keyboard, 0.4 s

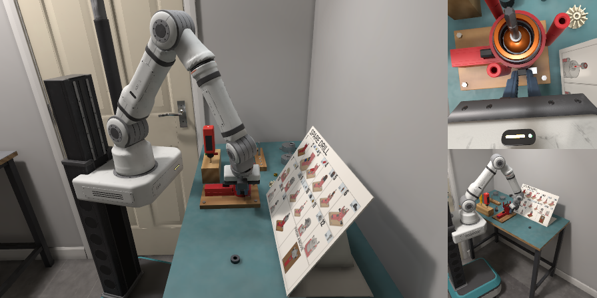R 36 506 805, 1 90 44, 100 1 -4, 15. Camera 564, -2 39 92, 100 5 0

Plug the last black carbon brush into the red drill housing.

> z11
